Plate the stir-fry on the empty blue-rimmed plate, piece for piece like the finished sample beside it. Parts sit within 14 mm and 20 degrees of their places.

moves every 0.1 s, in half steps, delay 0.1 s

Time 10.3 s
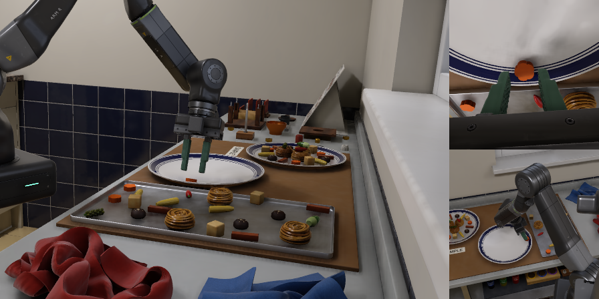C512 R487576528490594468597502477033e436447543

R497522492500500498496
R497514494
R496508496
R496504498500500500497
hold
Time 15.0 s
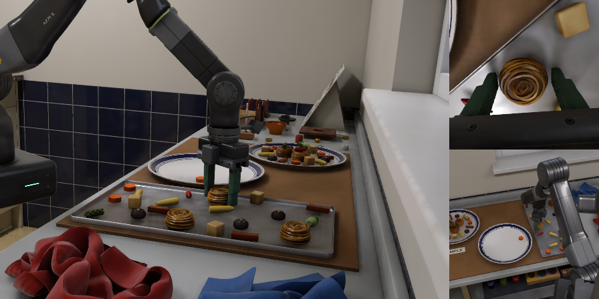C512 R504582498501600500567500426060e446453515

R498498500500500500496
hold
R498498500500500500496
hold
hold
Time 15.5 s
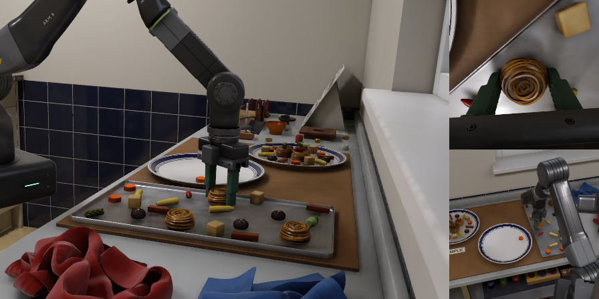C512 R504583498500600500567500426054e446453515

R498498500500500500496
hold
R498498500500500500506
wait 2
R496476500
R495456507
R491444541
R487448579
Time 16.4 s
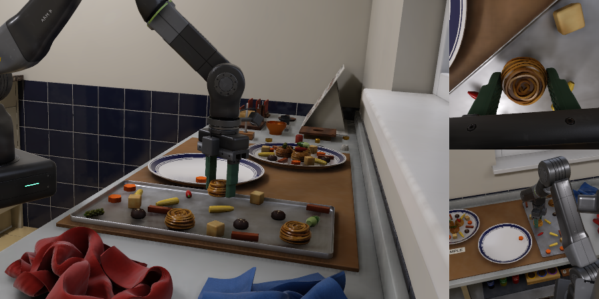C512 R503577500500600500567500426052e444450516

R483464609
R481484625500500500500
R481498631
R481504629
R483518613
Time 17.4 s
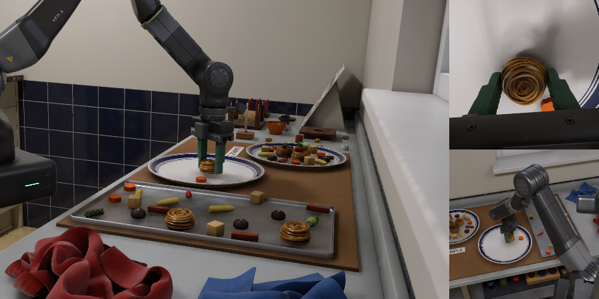C512 R497580547500600500567500426052e438449543

R498508498
R498502500
hold
hold
hold
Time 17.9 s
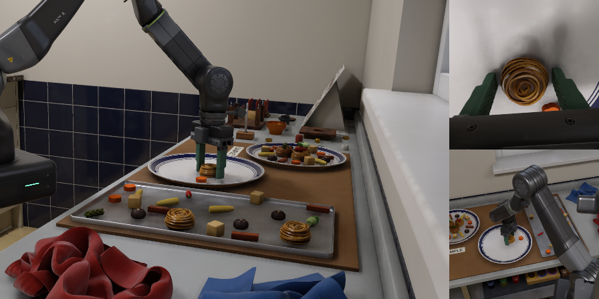C512 R497582547500600500567500426065e439451544

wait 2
R498478498
R496456496
R491442477
R481440453500504500460
R473458420500506500460
R464480395500506500460
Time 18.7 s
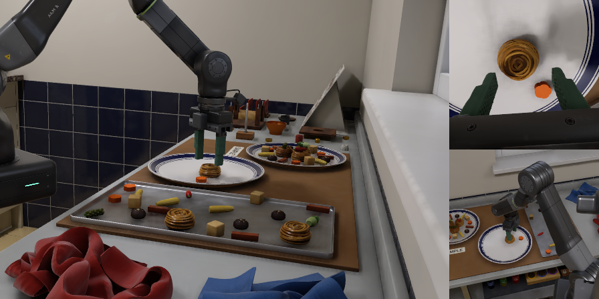C512 R496573544500600500567500426065e433444539

R461494383500506500500
R460498380500506500472
R460500380500506500500
R459500382
R461498389498504500500
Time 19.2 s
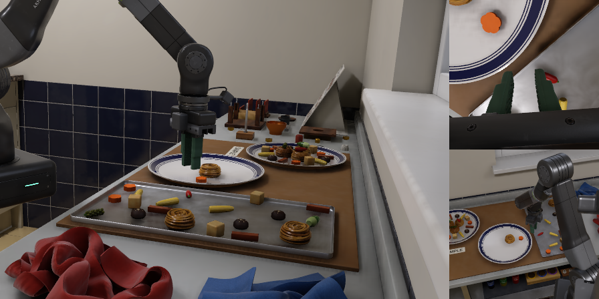C512 R485569512500600501562500422023e429438523

R464500397498506500500
R473508422
R482516452500502500500
R490512479
R497504494498502500500
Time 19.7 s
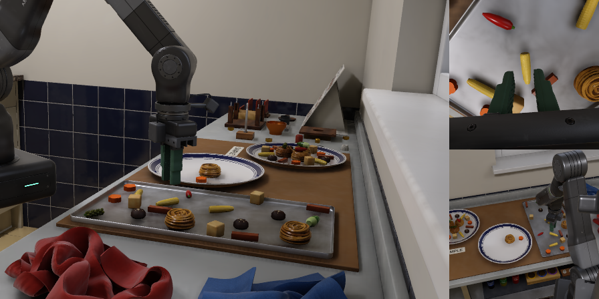C512 R477571489500600501559500420023e427437510

hold
hold
R500512502
R500528504500498500500
R498538504
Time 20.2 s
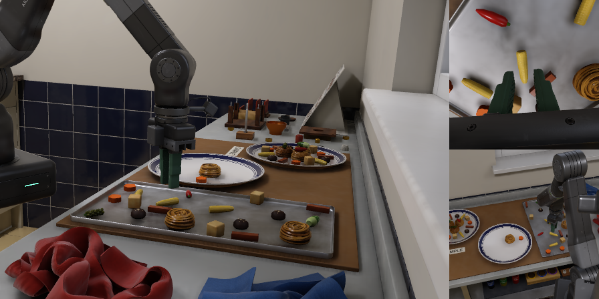C512 R477573488500600500559500419023e429438510

R498538502500500500497
R498528502500500500496
R498518500
R496510500500500500497
R498506500
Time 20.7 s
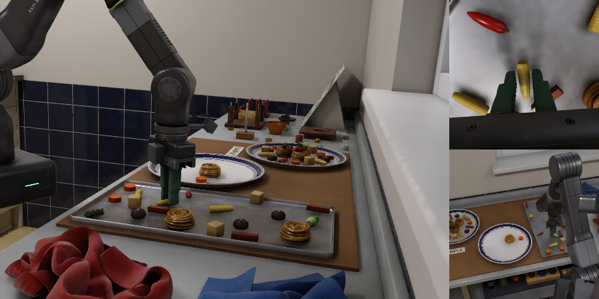C512 R477581488500600500560500420019e435443510

R498502500500500500497
R498498500
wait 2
R498478502
R497456508500504500500
R493444539500512500500
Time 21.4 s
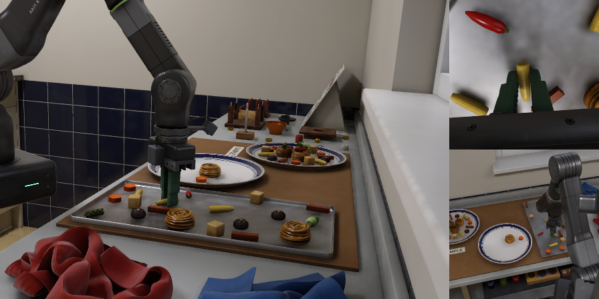C512 R477581488500600500559500420014e435443510

R493448576500518500500
R491464608500522500500
R489484624500524500500
R489496630502526500500
R489498630502526498500
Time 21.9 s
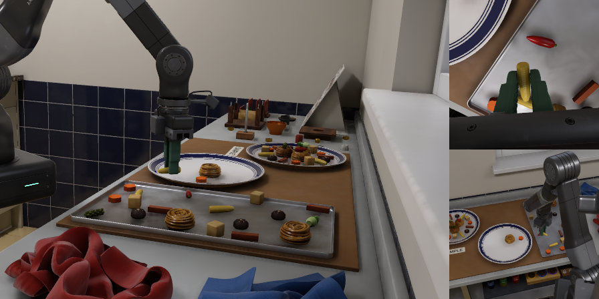C512 R476570510500600499545500411014e425435522

R489500632502524498500
R489504630502524500500
R491522614502524500500
R493538592502520500500
R496544554502514500500
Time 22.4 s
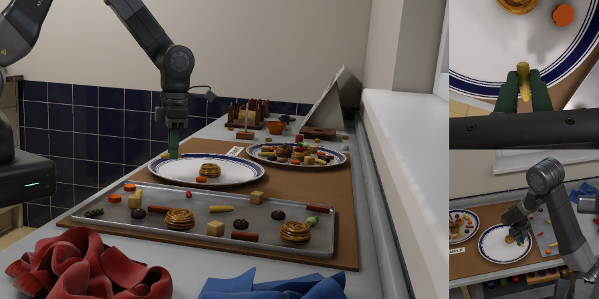C512 R473572544500600500523500403014e422436540

R498540520500508500500
R500530502
R500520500502500500510
R498510500
R498502498
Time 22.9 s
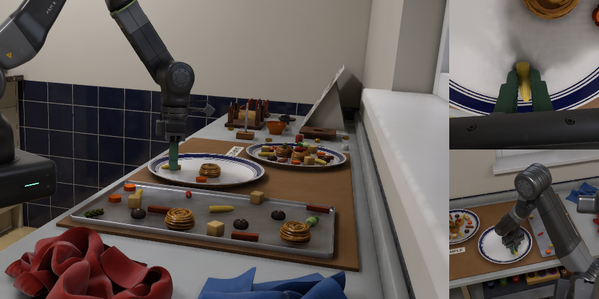C512 R473582552500600500517500401014e427442547

hold
hold
hold
R498480500
R496462496500502498509
R487448474500504498500
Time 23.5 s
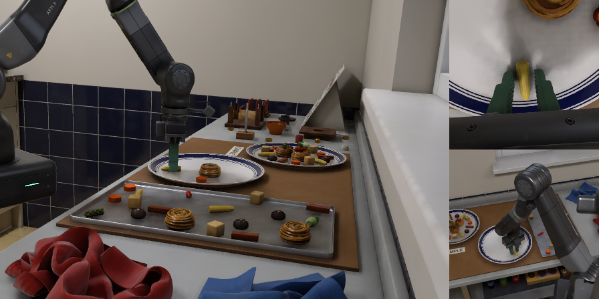C512 R473581551500600500517500401024e427442547

R474446449500506500500
R463458423500510500500
R453476406500510500500
R449490399498510500500
R449498399498510500500
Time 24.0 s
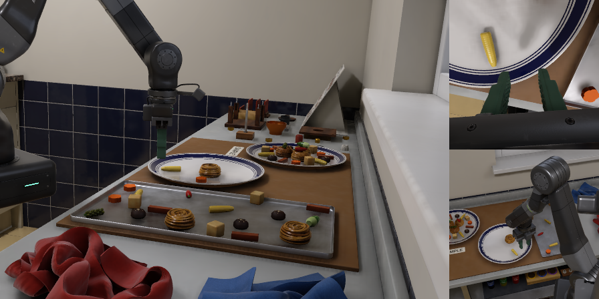C512 R465569536501600501510501401033e416432535

R453500404500510502500
R456502412500510502500
R467510436498506500500
R481516459498504500500
R492512483
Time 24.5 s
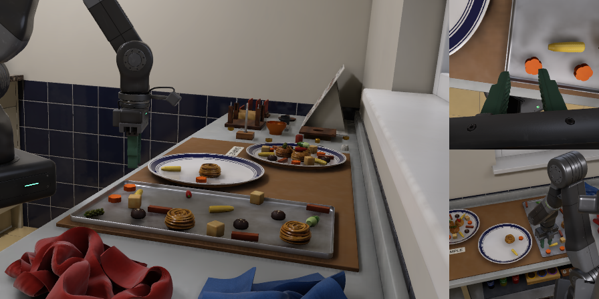C512 R454570513500600500502500400033e413429523

R496504496
hold
hold
R498514498
R498530498
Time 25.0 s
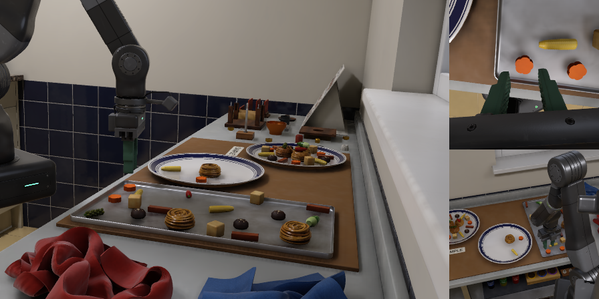C512 R453572511500600500501500400033e414430523

R498538500
R498538500500502500497
R498530500
R498520500
R498510500
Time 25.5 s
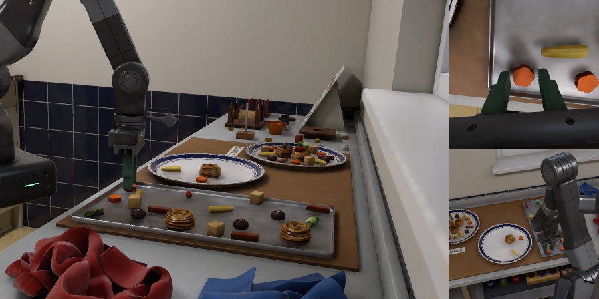C512 R453581510500600500500500400030e424435524

R498504500500500500497
hold
R500500500500500498497
hold
R498500498500500500497
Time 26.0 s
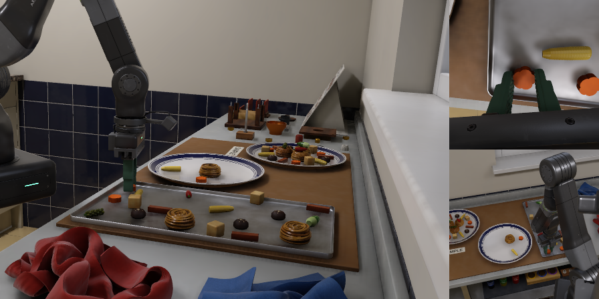C512 R453582510500600500500500400025e426436524

hold
R498496500
R498478500
R501458506500500500497
R512448534500500500496
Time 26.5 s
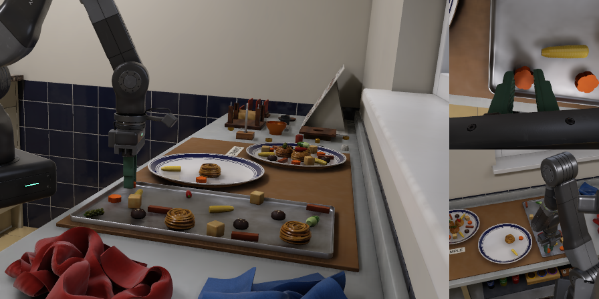C512 R453579511500600500500500400022e424435524

R524448567500502500509
R535466599500502500497
R543486616500502500496
R548498622502502500509
R548500624502504500500
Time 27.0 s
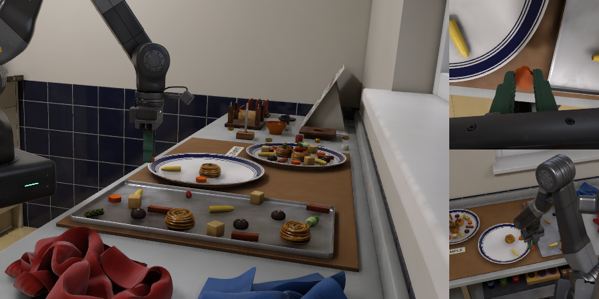C512 R462571534500600499498499400021e415431533

R546500624
R546504620502502500497
R542520608502502500500
R534536589
R518544550502502500509
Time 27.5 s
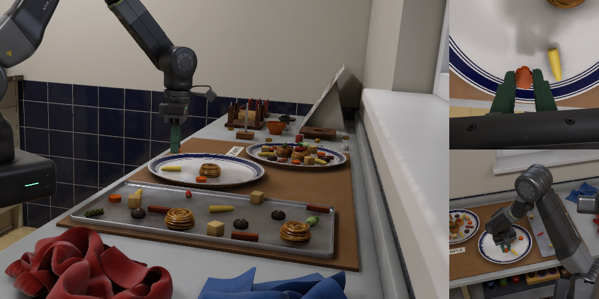C512 R474573565499600499496499400020e421439550

R506542517
R500532500
R500520498500500498516
R498510498
hold
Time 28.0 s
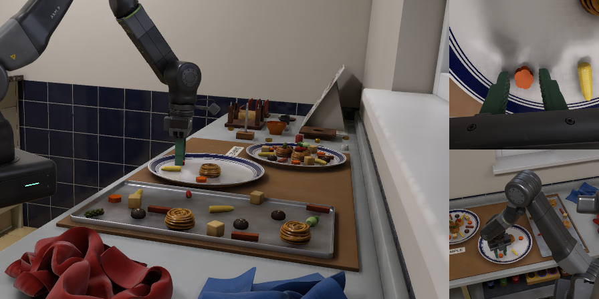C512 R476582570500600500495500400035e427446557

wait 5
R500498498
hold
hold
hold
R498480498
R497458490500502500486
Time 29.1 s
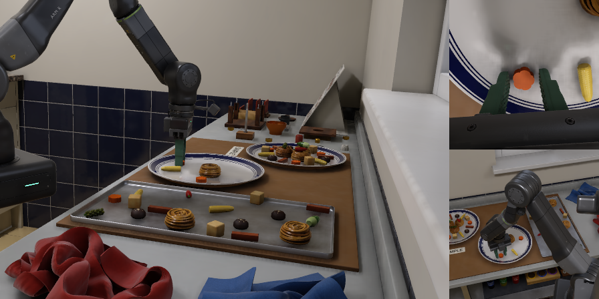C512 R476582569500600500495500400035e427446557

R497444459500504500500
R496446427500504500500
R498460401502506500500
R497478385500506500500
R496492377500506500500
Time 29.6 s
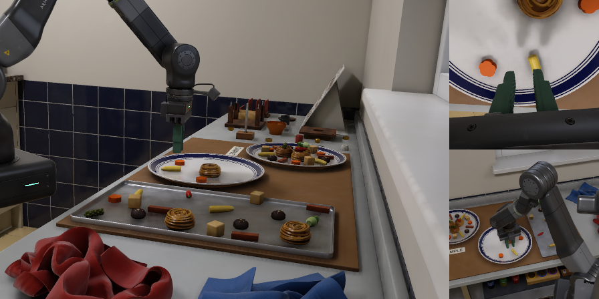C512 R475570552500600501491501400021e421437545

R497498375498506500500
R497500375498506500500
R496500377498506500500
R496500377500506500500
R494500376500506500500
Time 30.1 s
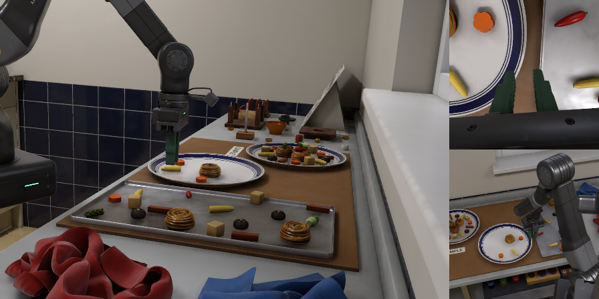C512 R475569519500600501485501401021e422435528

R495500375498506500500
R496500377498506500500
R498500383498506500500
R496502393498506500500
R497510419
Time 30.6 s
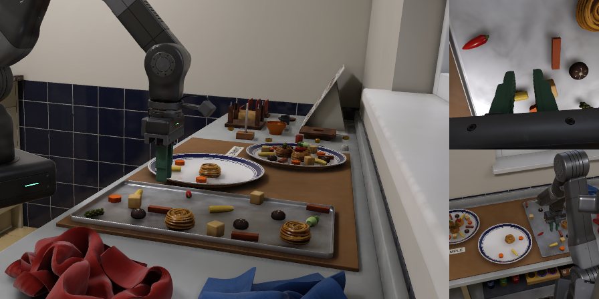C512 R474570487500600501480501402021e425436511

R498516449498502500500
R499512478498502500500
hold
hold
hold
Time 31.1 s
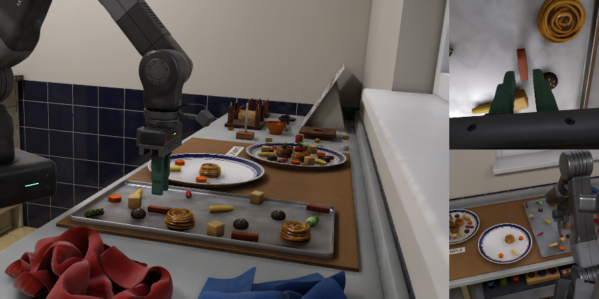C512 R474572477500600500478500403021e427438504

R498498500
hold
hold
R498498502
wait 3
R498512502
R498528502
R500536502500498500500
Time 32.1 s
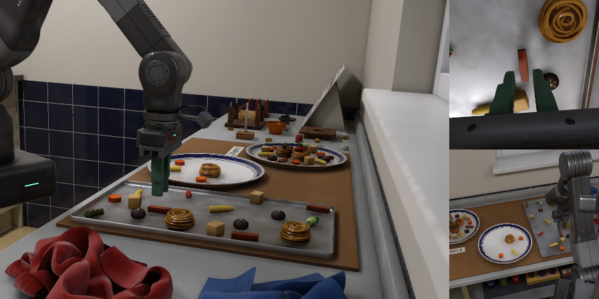C512 R474573477500600500478500403021e428438504

R500536500500498498497
R498530500
R496520500
R496510502500500500497
R498504502
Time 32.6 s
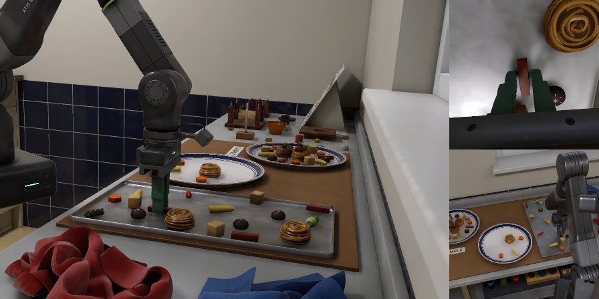C512 R474582478500600500479500402018e434443503

R498500500500500500497
hold
hold
hold
R498478502
R499458506500496500500
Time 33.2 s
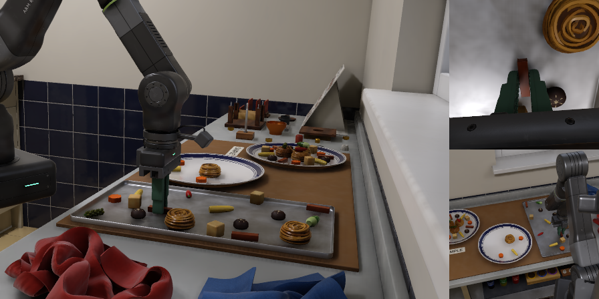C512 R474582478500600500479500402013e434444503

R501446526500480500500
R506446553500462500500
R512462590500446500500
R516484617500434500500
R517498629500430500500
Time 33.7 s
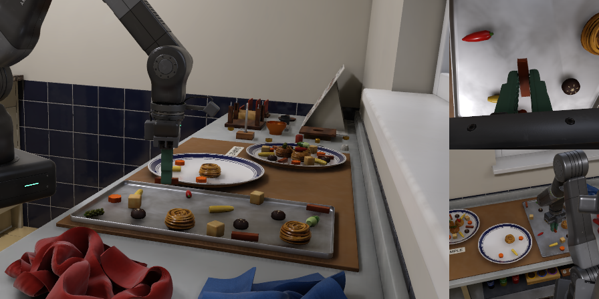C512 R476570492500600500511500401013e426437511

R517500629500428500500
R517500629500428500500
R517506627502430500500
R515522611502436500500
R512536588502446500500
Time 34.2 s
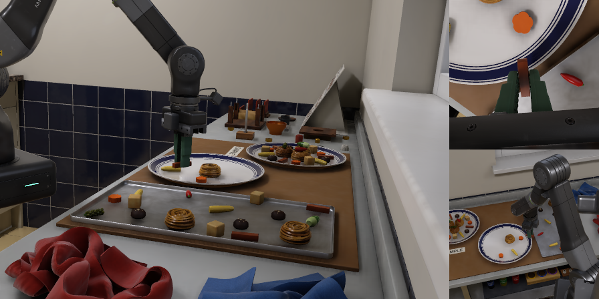C512 R481572527500600500570500428013e427437529

R506542551502464498500
R502540518500480498500
R498530500
R498518498502498500509
R498508498
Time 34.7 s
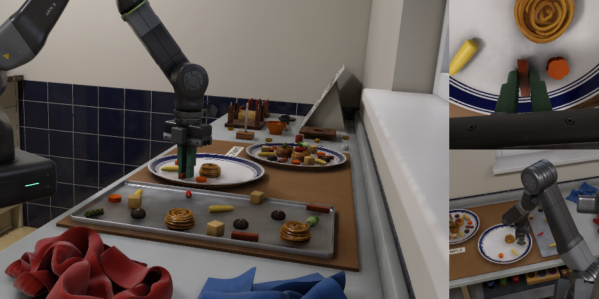C512 R482581536500600499585500447013e433444538

hold
hold
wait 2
R498480500500498500500
R499460494500490500500
R501444474500476500500
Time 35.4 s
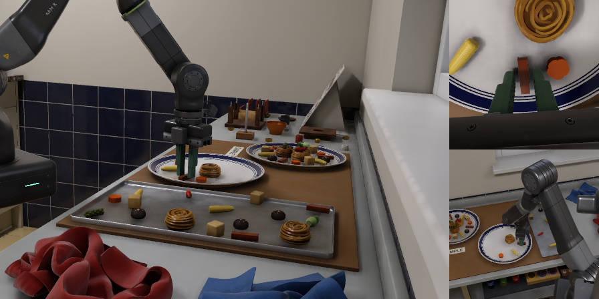C512 R482579536500600500586500448022e433444538

R504442448498460500500
R507458420498450500500
R510478398500446500500
R510492394500448500500
R509500404500452500500
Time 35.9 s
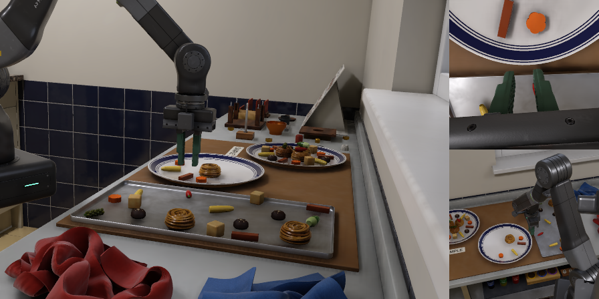C512 R485569517500600500599500487022e428438527

R506510432498462500500
R503514458498474498500
R498510480
R497504494500496500500
hold
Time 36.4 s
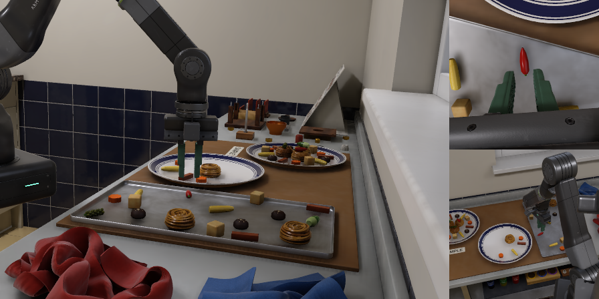C512 R486572503500600500599500512022e431440519

hold
R498512500
R498528500
R500538500500498500500
R498538500500498500497
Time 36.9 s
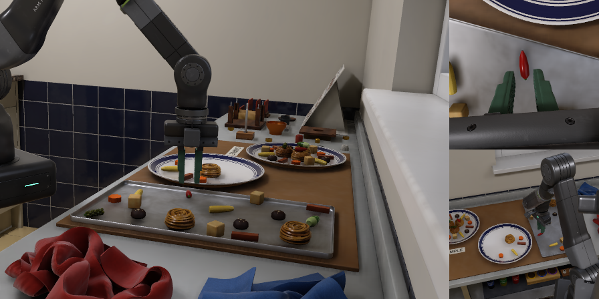C512 R486576503500600500599500512022e433441519

R498530500
R498520500
R498510500500500500497
R498504500
R498500500500500500497
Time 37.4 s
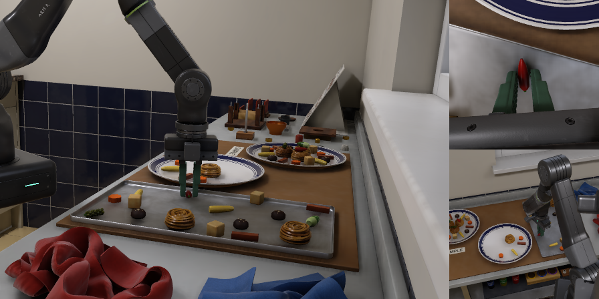C512 R486582503500600500599500513016e438446519

hold
R496498500500500500497
hold
hold
R498498500500500498496
R498488500500502498509
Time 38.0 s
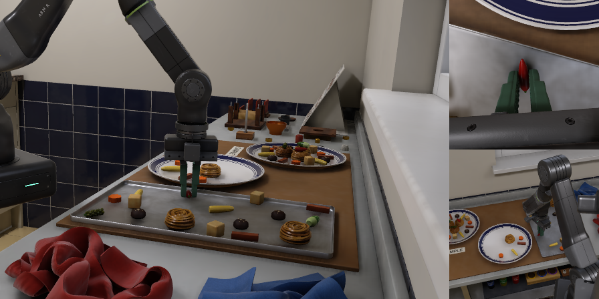C512 R486582503500600500599501513012e439446519

R498472500500508500500
R499454510500524500509
R504440531500546500500
R508442553500562500500
R513458574500570500500
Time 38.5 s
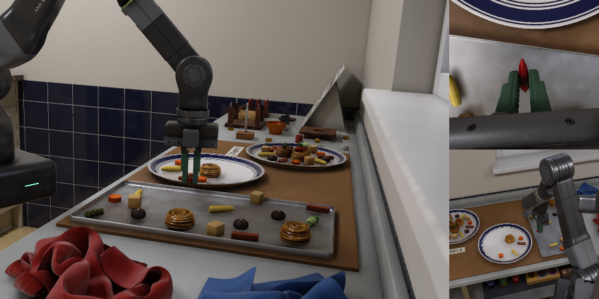C512 R487574506500600500600500494012e433441520

R516478588502574500500
R517490593502576500500
R518496591502576500500
R517498593500576498500
R516504588500574498500
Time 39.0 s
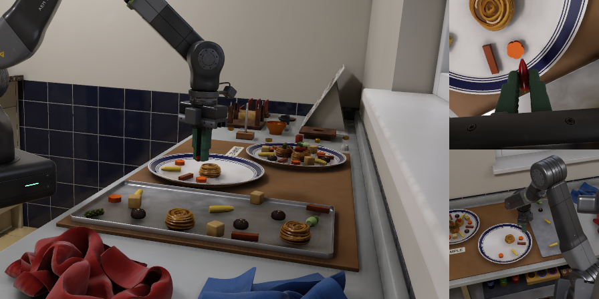C512 R492568529500600500574500432012e430440532

R517512581502568498500
R511522558502554500500
R505528529502532500500
R501528508502514500500
R498520498
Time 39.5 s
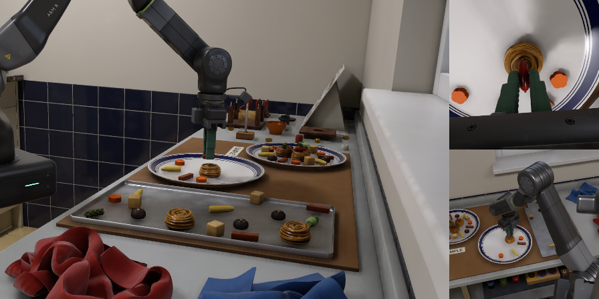C512 R495572547500600500529500404012e433445542

R498512498500500498511
hold
hold
hold
hold
